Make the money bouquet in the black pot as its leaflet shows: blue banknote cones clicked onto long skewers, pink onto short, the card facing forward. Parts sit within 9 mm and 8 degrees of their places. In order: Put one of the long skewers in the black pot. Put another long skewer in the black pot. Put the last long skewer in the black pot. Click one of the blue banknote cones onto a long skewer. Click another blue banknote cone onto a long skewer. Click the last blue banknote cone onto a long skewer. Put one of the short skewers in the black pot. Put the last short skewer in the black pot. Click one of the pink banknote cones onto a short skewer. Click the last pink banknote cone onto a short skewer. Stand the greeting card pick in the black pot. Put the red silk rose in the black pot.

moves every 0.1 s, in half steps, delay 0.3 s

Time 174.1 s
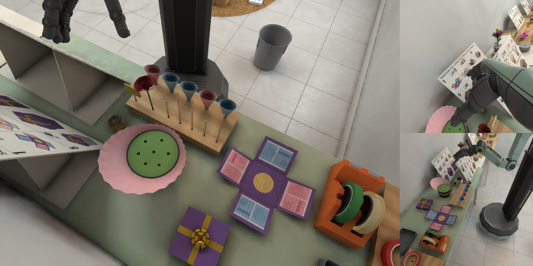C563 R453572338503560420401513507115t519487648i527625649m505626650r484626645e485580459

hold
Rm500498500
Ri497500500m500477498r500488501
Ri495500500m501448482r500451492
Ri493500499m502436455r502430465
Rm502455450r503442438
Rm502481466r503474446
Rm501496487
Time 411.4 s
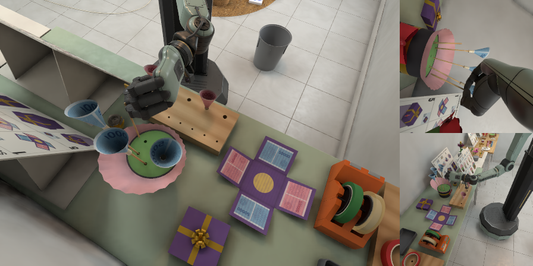C563 R465604317411517459535468412000t522546628i526563630m508553578r487551569e488579451

R500502500500498496500
R500502500500500496500
R501500498500500496500
R503502499500498496500
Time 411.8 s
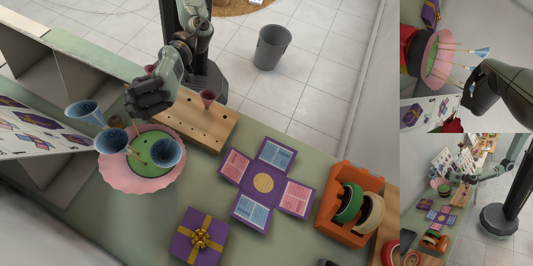C563 R464604317411518458535467412000t522546628i526563630m508553578r487551569e488579451

R500502500500498494500
R500502500500500494500
R501502498500500496500
R503506499
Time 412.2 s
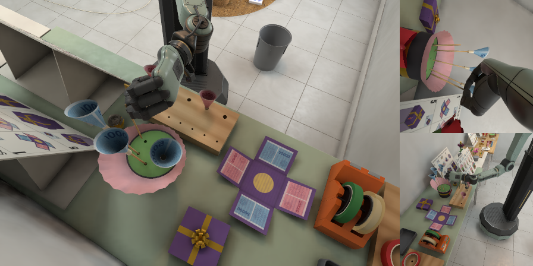C563 R465605317412522457534466413000t522546628i526563630m508553578r487551569e488579452

R501508498501500498500
R501504498
hold
hold
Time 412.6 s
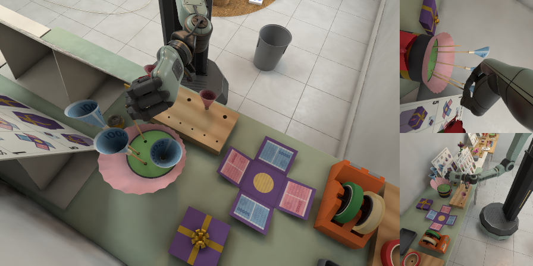C563 R465606317413524457533465413000t522546628i526563630m508553578r487551569e488579452

R502504501
R503508499
R502508496
R501508498
R501510498
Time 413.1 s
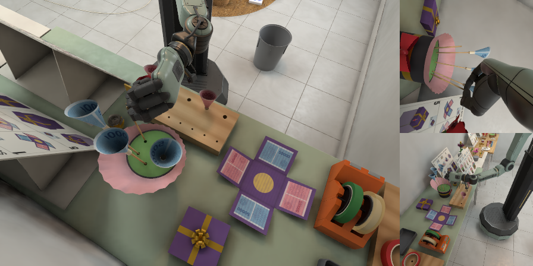C563 R465607317413525457533465412000t522546628i526563630m508553578r487551569e488579451

R503510499
R503508499
R503506499
R501504498
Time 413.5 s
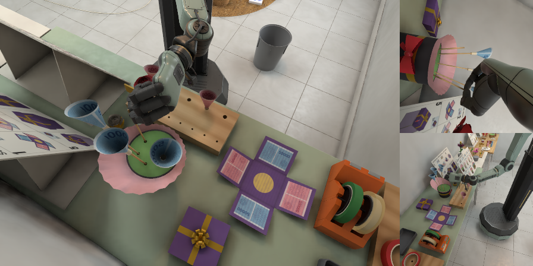C563 R466609316413525457533465412000t522546628i526563630m508553578r487551569e488578450

hold
hold
hold
hold
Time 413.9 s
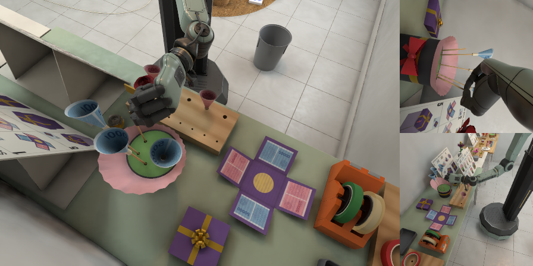C563 R466610316413525457533465412000t522546628i526563630m508553578r487551569e489578449

R503508499
R504518495
R505522493
R505522493
R504520495
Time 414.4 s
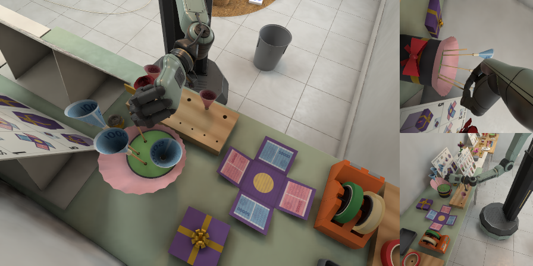C563 R466611316413525457533465412000t522546628i526563630m508553578r487551569e489578449

R503518497
R503510497
hold
hold
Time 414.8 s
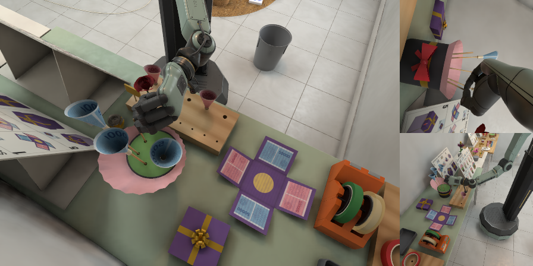C563 R467616314413525457533465412000t522546628i526563630m508553578r487551569e490577446

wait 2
Rt500501500i500499500
Rt500499500i500501500
hold
Rt500498500i500501500
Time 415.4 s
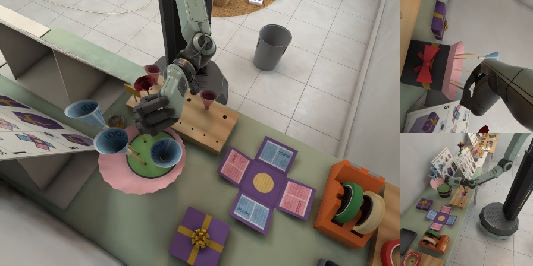C563 R467617314413525457533465412000t522546628i526563630m508553578r487551569e490577445

Rt500495500i499507500m500499505r500499505
Rt500493500i498509500m500500507r500499506
Rt500495500m500500507r500498508
Rt500499500m500500506r500499506
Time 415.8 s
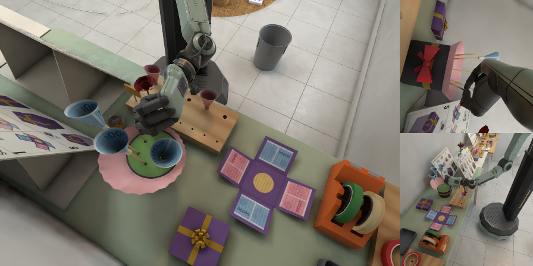C563 R467617314413525457533465412000t522544628i526564630m508553578r487550569e490577445

Rm500500503
Rm499500503
Rr500500501
hold
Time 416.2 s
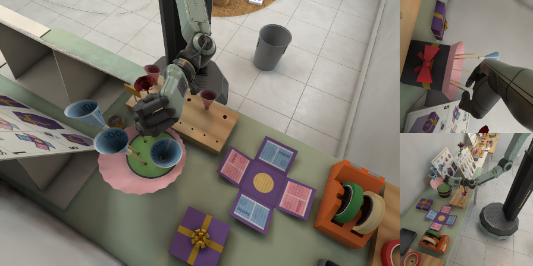C563 R467617314413525457533465412004t522539628i524573630m508552587r487548578e490577445

hold
R499498502t500498500i500502500
R501486507
R504474510
R502462512
R496454516
R495448522
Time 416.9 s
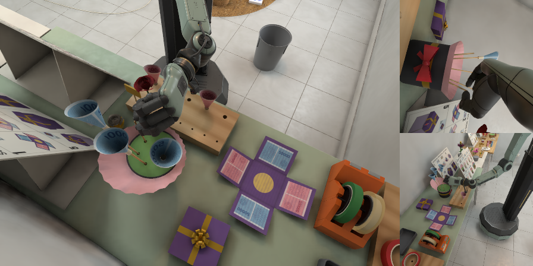C563 R468616315413525457533465412006t522539628i524574630m507552589r487548580e490577446

R498446525
R503454525
R503466523
R503482514
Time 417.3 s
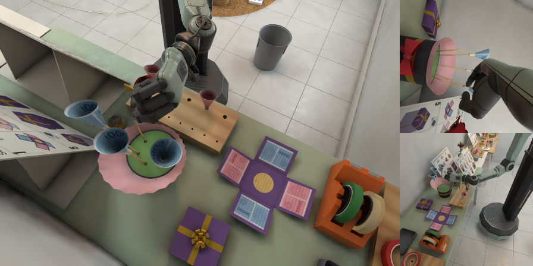C563 R467606318413525457533465412006t522538628i524575631m507552589r487548580e488579453

R500494504
hold
hold
Rt500499502i499502503
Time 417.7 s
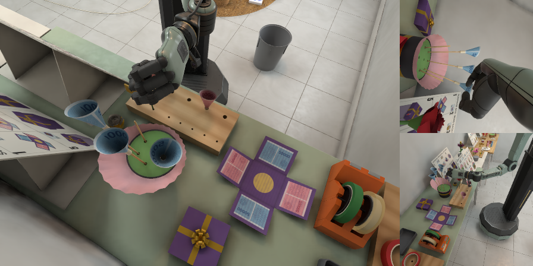C563 R468598323413525457533465413007t522538628i524575631m507552589r487548580e487580459

Rt501492509i497511512
Rt501474519i496530519
Rt502463518i497541514
Rt499464509i499534504
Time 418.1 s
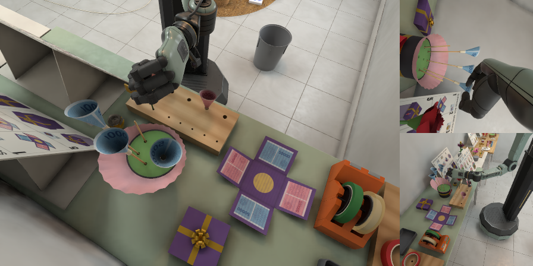C563 R468598323413525457533465412008t522537630i523576633m507552589r487548580e487580459

Rt497475500i500517498
Rt496487498i500506498
hold
hold
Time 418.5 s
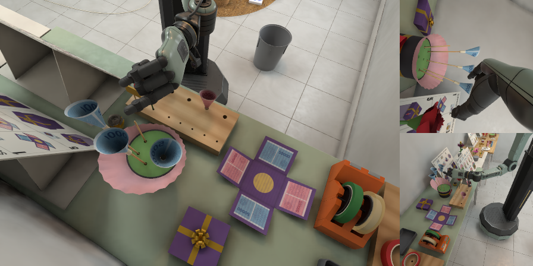C563 R468598323413525457533465412071t523496649i519621650m507552589r487548580e487580459

Rt500499500
hold
hold
hold
R496496509496502494500t500503501i500497500
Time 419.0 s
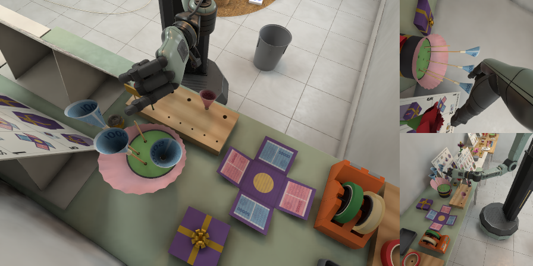C563 R468598323413525457533465412081t519487647i519621649m507552589r487548580e487580458

R491494518493504486500t500507501i500493500
R487490527491508479500t500509501i500492500
R483486532489510474500t500510500i500493499
R481482531486510471500t500510500i500493500
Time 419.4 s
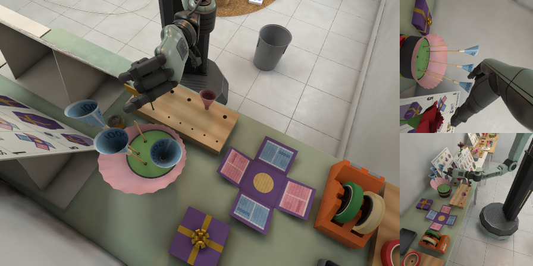C563 R467598324414527457531462413077t520489648i519617651m507552589r487548580e487580459

R481480531486512471500t500511500i500491500
R481476525486514471500t500511500i500490500
R483474521484514470500t500511500i500490500
R482472517484514470500t500511500i500490500
